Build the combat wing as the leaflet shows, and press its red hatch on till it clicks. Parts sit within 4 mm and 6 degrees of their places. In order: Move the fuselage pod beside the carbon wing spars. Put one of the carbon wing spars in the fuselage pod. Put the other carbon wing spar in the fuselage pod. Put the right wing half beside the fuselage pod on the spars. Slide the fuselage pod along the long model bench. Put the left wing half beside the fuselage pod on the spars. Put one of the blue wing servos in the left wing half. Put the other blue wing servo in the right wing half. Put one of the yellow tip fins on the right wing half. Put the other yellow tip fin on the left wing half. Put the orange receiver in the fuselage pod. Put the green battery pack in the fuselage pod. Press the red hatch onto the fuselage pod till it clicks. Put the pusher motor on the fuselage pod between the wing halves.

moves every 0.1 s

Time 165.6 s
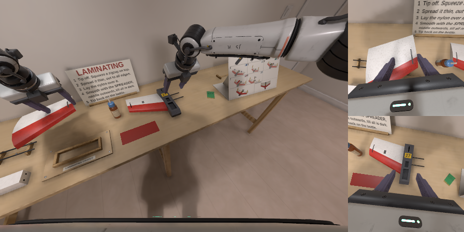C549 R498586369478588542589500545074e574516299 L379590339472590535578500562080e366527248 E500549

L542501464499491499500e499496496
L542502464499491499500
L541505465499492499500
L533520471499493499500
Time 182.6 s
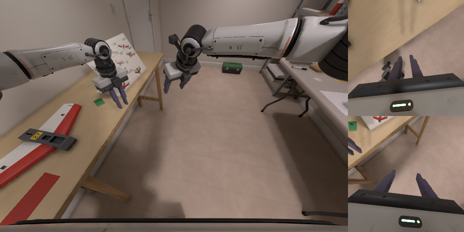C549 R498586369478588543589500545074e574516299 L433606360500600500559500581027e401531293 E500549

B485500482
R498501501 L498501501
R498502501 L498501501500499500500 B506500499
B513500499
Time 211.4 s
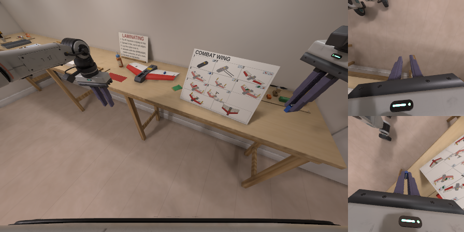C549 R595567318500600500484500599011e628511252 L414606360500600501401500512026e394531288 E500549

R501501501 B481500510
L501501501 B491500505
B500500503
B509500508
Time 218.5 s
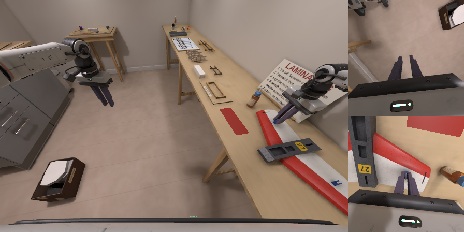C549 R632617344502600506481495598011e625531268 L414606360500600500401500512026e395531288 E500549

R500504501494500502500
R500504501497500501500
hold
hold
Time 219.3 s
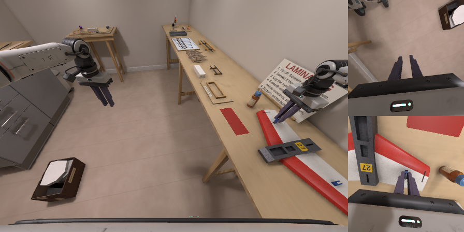C549 R632615344503600506481495598011e624530269 L414606360500600500401500512026e395531288 E500549

R500495500510500496500
R500497500507500498500
R500499501504500499500
hold
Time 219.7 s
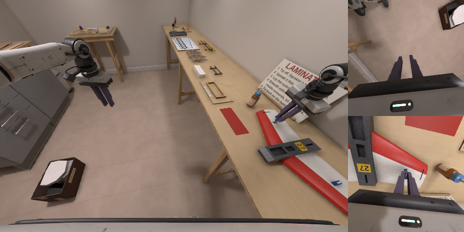C549 R632613345507599515480486597011e628530261 L414606360500600500401500512026e395531288 E500549

R500500500
hold
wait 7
R499504499501499499500
R498508499
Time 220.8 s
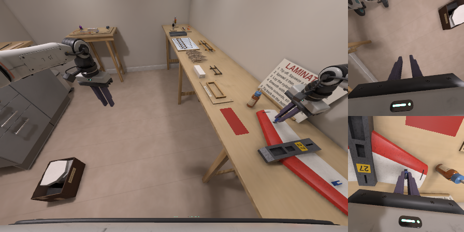C549 R632614344507599516480486597011e629530261 L414606360500600500401500512026e395531288 E500549

R499509499
R500507500
R499504499
R498502498499500501500
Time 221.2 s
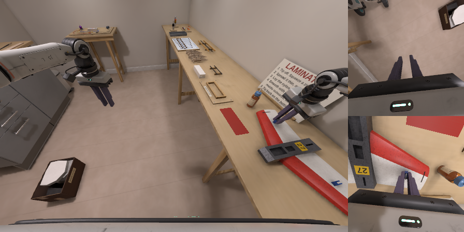C549 R631617344507598516480486597011e629531261 L414606360500600500401500512026e395531288 E500549

R500501498497500502500
R500501500494500503500
R501502501493500503500
R500502502493500502500
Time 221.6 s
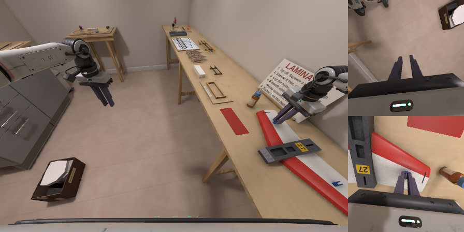C549 R631618344503600507480493598011e626531265 L414606360500600500401500512026e395531288 E500549

R500502501493500502500
R500502501494500502500
R500502501497500502500
hold
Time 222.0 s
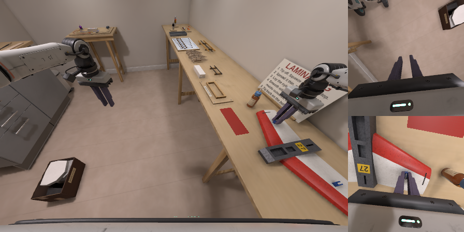C549 R631619344500600500480500598011e622533272 L414606360500600500401500512026e395531288 E500549

hold
hold
R501502499
R502503499500500500515
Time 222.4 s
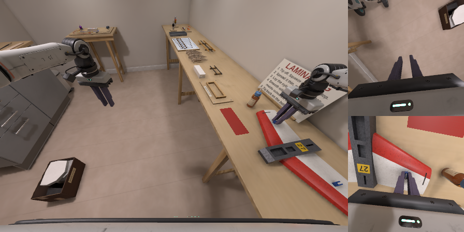C549 R631619344500600500480500598011e622533272 L414606360500600500401500512026e395531288 E500549

R501503499
hold
hold
hold
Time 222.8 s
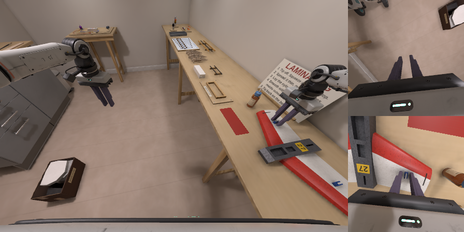C549 R632620344500600500480500598026e622533272 L414606360500600500401500512026e395531288 E500549

hold
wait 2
R498488498
R493478495500499500500
R480481486500498500500
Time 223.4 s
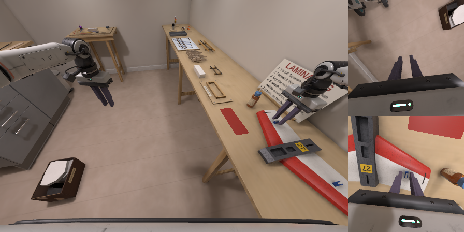C549 R630615343500600501480500598026e623531269 L414606360500600500401500512026e395531288 E500549

R467489476500496500500
R461492472500495500500e513491476
R460492471499495500500
R459492471499496500500
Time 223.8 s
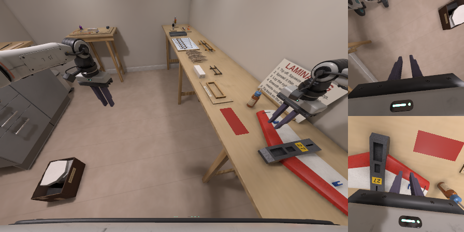C549 R614611332501600501473500596026e629527259 L414606360500600500401500512026e395531288 E500549

R459493471499496501500
R460493471499495501500
R460493471499495501500
R460492471499495501500
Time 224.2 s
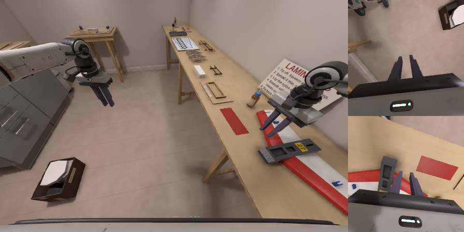C549 R597607319501600500467500594026e632527253 L414606360500600500401500512026e395531288 E500549

R460492471500495501500
R459493471500496500500e499495501
R459493471499496500500e497492506
R460492472499495501500e495492509
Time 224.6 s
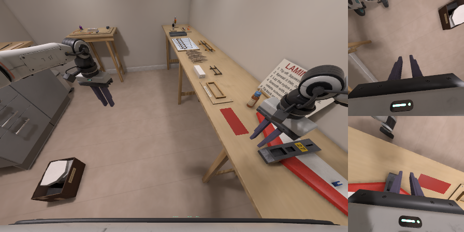C549 R579604306501600501460499592026e632526253 L414606360500600500401500512026e395531288 E500549

R462493473499495501500e494492511
R469495478499496501500
R478496485
R488498492499499501500
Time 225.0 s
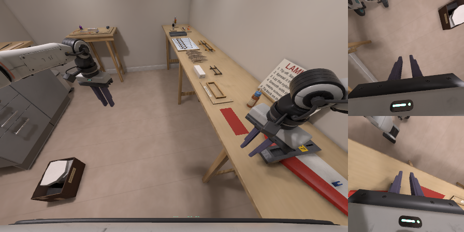C549 R566601296501600501455500589026e629523258 L414606360500600500401500512026e395531288 E500549

R495499496
R499500499
hold
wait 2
B498500501
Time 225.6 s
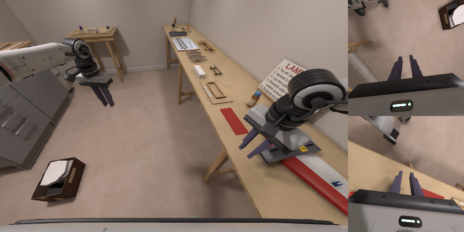C549 R564601295500600500455500589026e629523258 L414606360500600500401500512026e395531288 E500549

B492500503
B483500507
B474500511
B466500515
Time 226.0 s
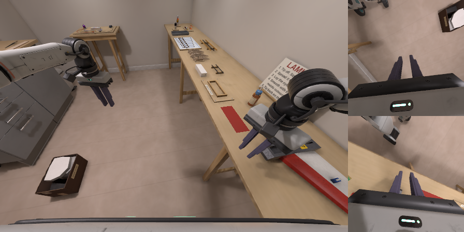C549 R564601295500600500455500589026e629522258 L414606360500600500401500512026e395531288 E500549

B458499518
B451499520
B445499523
L499499499 B441499525
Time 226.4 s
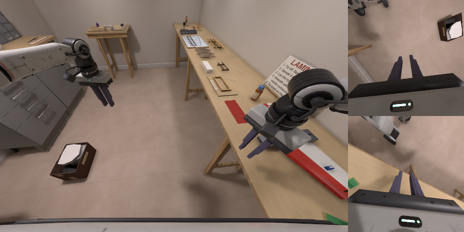C549 R564601295500600500455500589026e629522258 L414606360500600500401500512026e395531288 E500549

R499500500 L499500499 B437498527
B434498528
B432498529
B431498529
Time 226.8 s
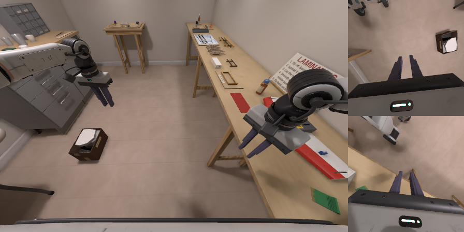C549 R564601295500600500455500589026e629522259 L414606360500600500401500512026e394531288 E500549

B431498529
B433498529
B436498527
B440499525
